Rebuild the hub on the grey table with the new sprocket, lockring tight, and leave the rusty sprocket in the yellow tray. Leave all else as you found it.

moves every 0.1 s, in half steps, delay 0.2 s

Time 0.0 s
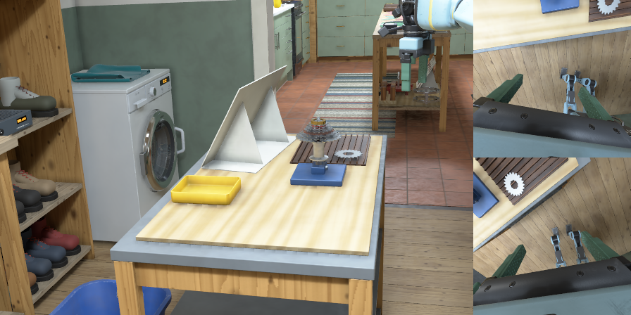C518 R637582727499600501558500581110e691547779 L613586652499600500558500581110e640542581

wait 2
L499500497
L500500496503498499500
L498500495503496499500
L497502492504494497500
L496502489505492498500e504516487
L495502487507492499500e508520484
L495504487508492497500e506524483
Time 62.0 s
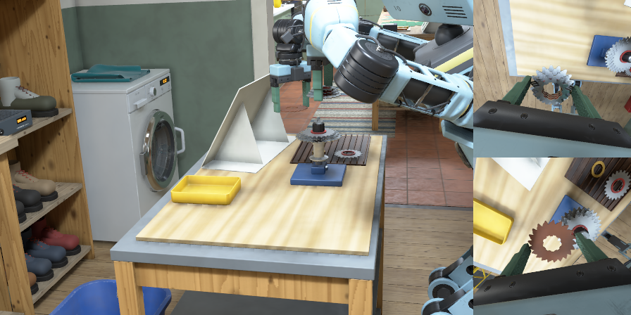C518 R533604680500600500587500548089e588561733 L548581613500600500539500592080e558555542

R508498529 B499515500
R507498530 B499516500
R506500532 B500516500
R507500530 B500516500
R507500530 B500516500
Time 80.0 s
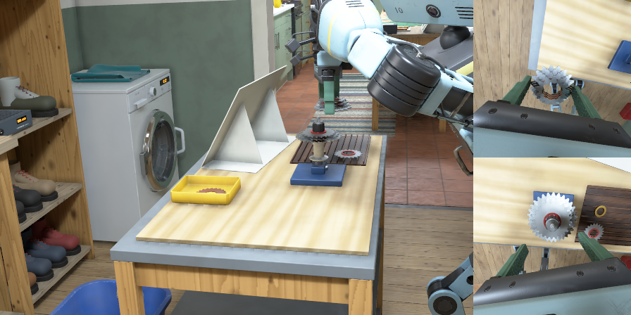C518 R560605685500600500496500600100e600568748 L549581584500600500527500596080e568554515

B492468480
B493470481
B493473483
B494477485
B495480487
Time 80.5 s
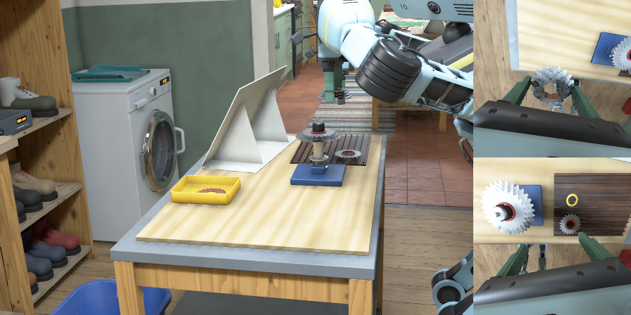C518 R574605712500600500504500600100e621568773 L554580612500600500536500593080e567554543

B496483489
B497487491
B498491494
B499494497
hold
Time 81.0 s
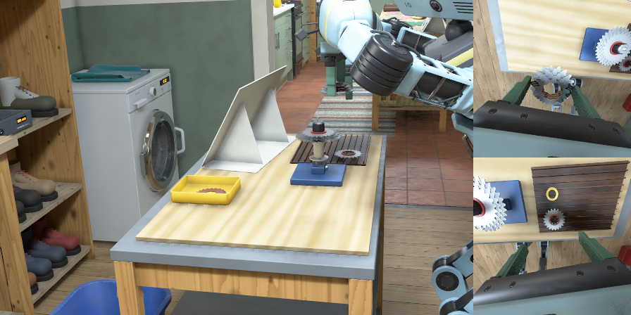C518 R581605724500600500508500600100e629568781 L557580625500600500539500592080e568554554

hold
hold
hold
hold
R500518500
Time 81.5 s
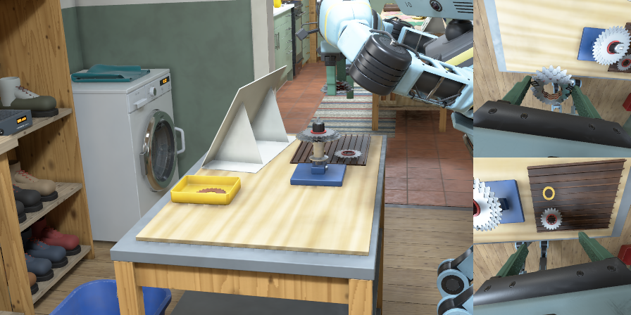C518 R582605725500600500509500600100e630568783 L558581626500600500540500592080e568554555

R500538500
R500566500
R500586500
R500602500
R500608500e505544507
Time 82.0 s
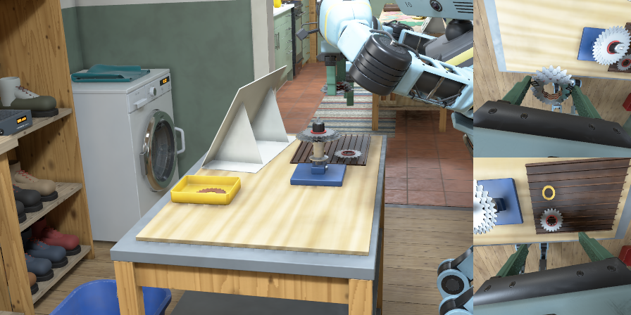C518 R582616725500600500509500600100e630575784 L558581626500600500540500592080e568554555

R500604500e504540504
R500592500499498502500e504538502
R499570497
R501546498
R500520500500500500500
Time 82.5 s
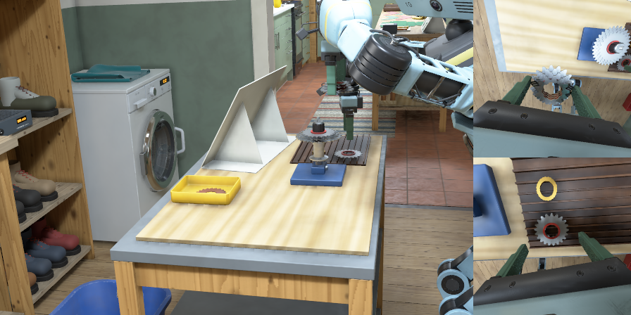C518 R581643725500600500508500600100e631585784 L558581626500600500540500592080e568554555

hold
hold
hold
R498512499
R498524499
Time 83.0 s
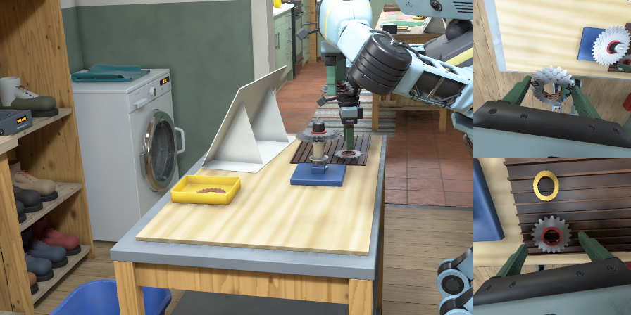C518 R581647725500600500508500600100e631587784 L558581626500600500540500592080e568554555

R501530498
R500530500
R500524500
R500516500
hold
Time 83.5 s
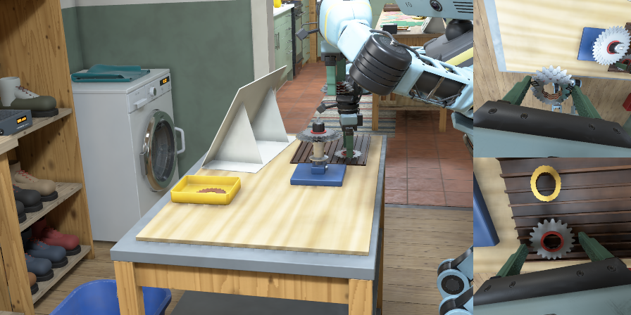C518 R581653725500600500508500600100e630589784 L558581626500600500540500592080e568554555

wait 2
R500504500
R500504500500500500460
R500504500500500500460
R500504500500500500460
R499504502500500500490
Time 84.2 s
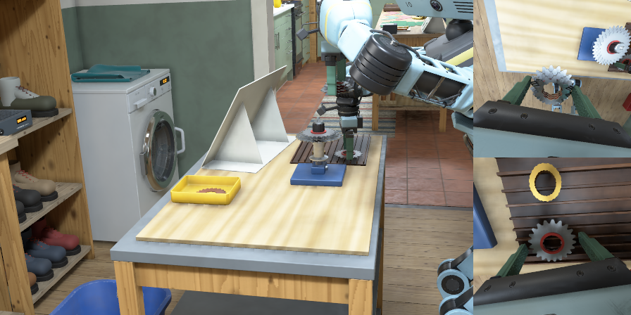C518 R581654725500600501508499600089e630590783 L558581626500600500540500592080e568554555

R499504502500500500490
R499504502500500500490
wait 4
R501494503
R499480502
R498458499
R499440497
R496424494
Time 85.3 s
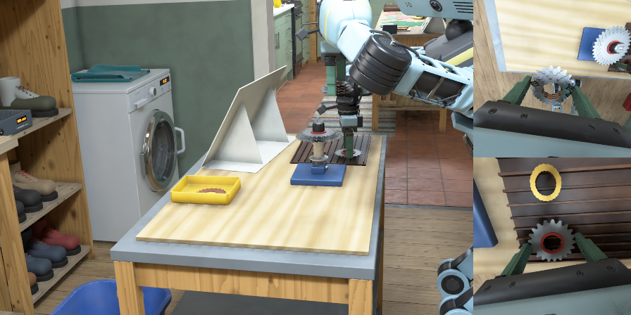C518 R581652725500600501508499600088e630590784 L558581626500600500540500592080e568554555

R493414492e489456495
R489414486e481456488
R486422479e477458484
R482432473
R478440469
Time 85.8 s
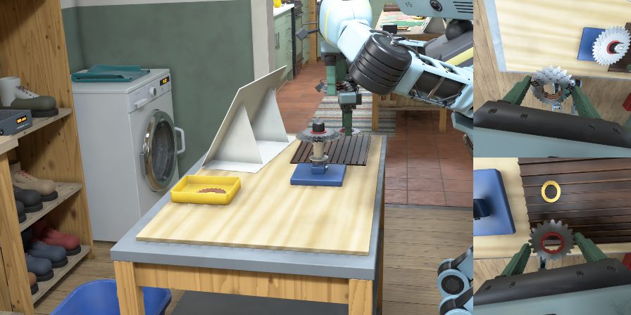C518 R580632723500600501508499600088e628580783 L558581626500600500540500592080e568554555

R476450463
R472458457
R463466448
R457470438
R451468429
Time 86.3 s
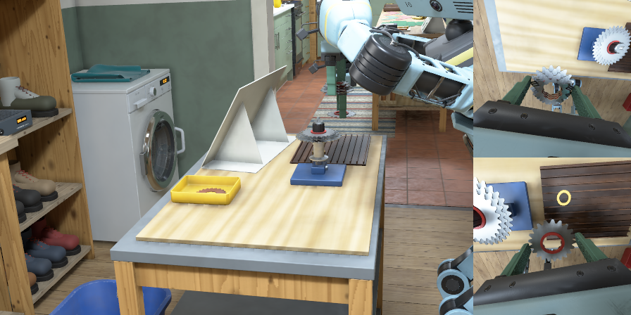C518 R574617714500600501508499600088e619573775 L558581626500600500540500592080e568554555

R446466420
R444468419e448472421
R449476423
R456488436
R466502452
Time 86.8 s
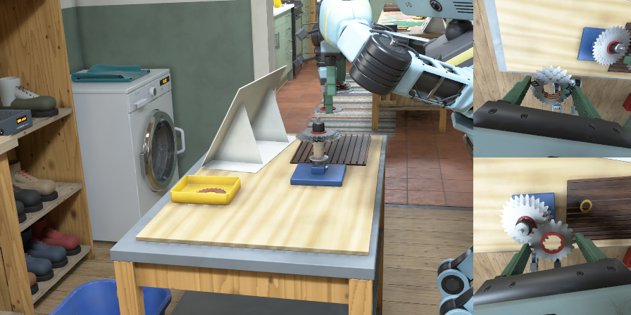C518 R560609695500600501508499600088e603567757 L558581626500600500540500592080e568554555

R480518472
R492530489
R499530497
R500522500
R500510500498500499500
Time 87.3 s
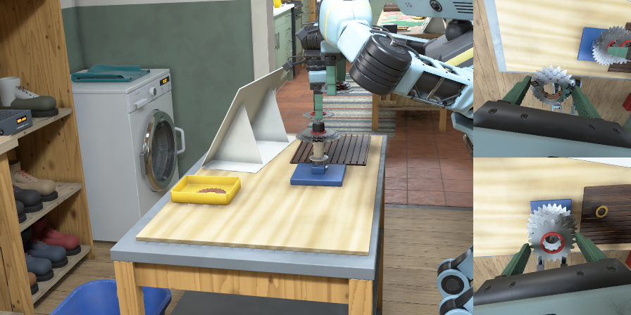C518 R552610683500600501508499600088e597567745 L558581626500600500540500592080e568554555

hold
hold
R502500501
R502504501
R500508500
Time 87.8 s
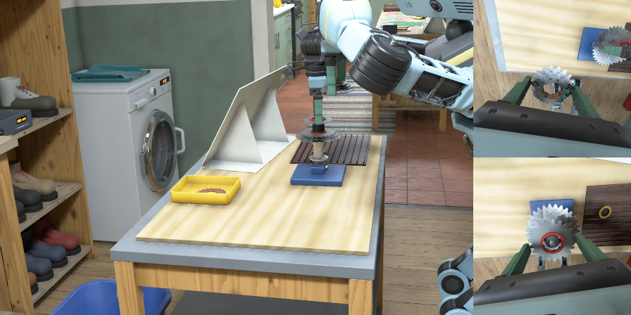C518 R552613683500600500508500600088e597569745 L558581626500600500540500592080e568554555

R500512500
R500512500
R500510500501500503500
R500508500
R500510500500500500500
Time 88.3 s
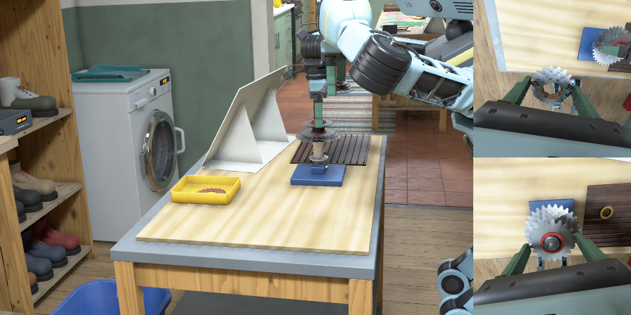C518 R552616683500600500508500600088e597570746 L558581626500600500540500592080e568554555

R502510501
R500510500
R500510500
R500512500
R500512500
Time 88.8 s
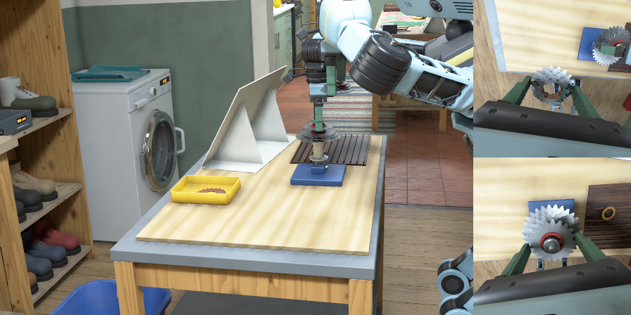C518 R552619683500600500508500600088e597572746 L558581626500600500540500592080e568554555

R500510500
R500510500
hold
R500502500
R500500500
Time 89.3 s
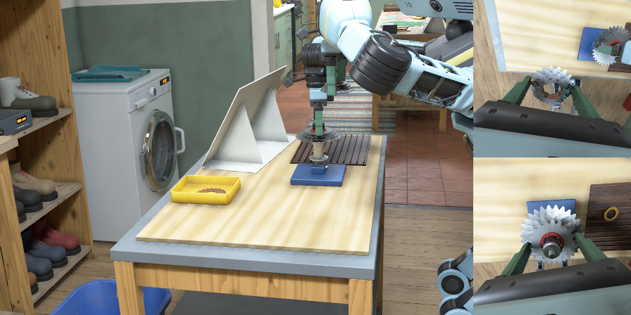C518 R552622683500600500508500600088e597573746 L558581626500600500540500592080e568554555

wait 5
R501500498500500500510
R501500498500500500508
hold
hold
R500490500
R500474500
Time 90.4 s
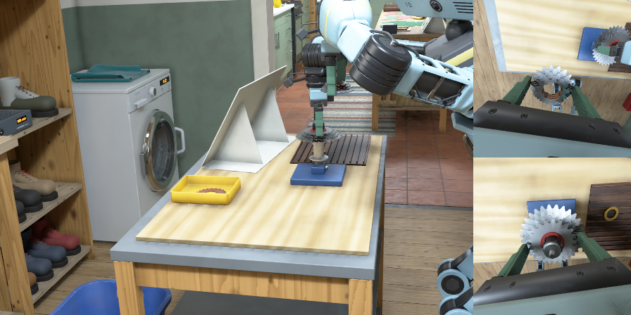C518 R552622683500600500508500600096e596573746 L558581626500600500540500592080e568554555

R500454500 L499498506
R500438500 L499498520e502480514
R501440512 L497500541e499470529
R504456529500502500500 L495498560
R506482552500504500460 L492502579
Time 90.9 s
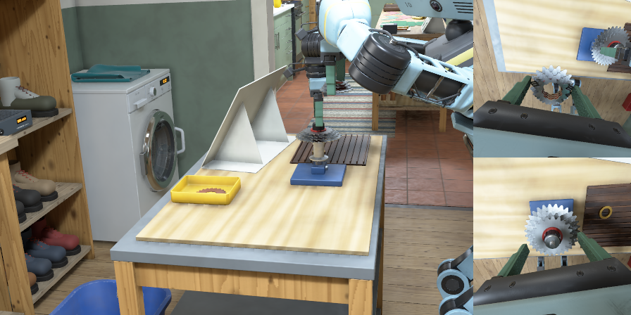C518 R552613683500600500508500600096e597569746 L558581628500600500540500592080e568553557

R508506578500506500460 L490508596500502500500
R510522597500508500466 L491516605
R513530605500508500500 L491524605e485498593
R513536600501508498500 L491536598e490502589
R512536589501508498500 L491548594e490514589
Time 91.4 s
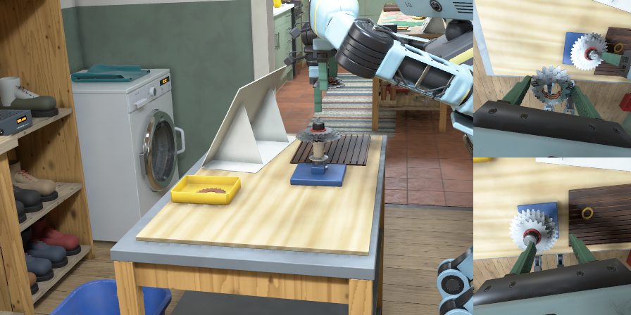C518 R554609699499600500512500599059e603568757 L556582650500600500541500591080e563549577

R509540576500506500500 L490556589500502500500e493520581
R508550564500506500500 L490560582
R507562553500506500500 L495562569
R506574543500506500500 L497566550
R505584531500506500500e520532519 L497564530
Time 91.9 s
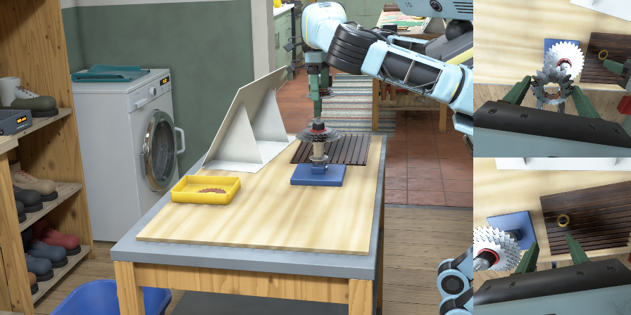C518 R557620722500600500519500598054e615575772 L553595675501600499541500591080e561553600

R504588520500506500500 L498556513
R502576510500506500500 L499544502
R500556504 L501530498
R500532500502502501500 L501516498
hold
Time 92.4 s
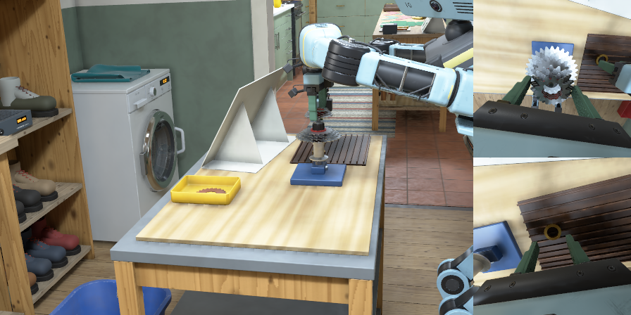C518 R558641730500600500524500597054e620585777 L552611683500600500541500591080e560561607

hold
L500498500
hold
L500502500500502500500
L500506500
L498510499
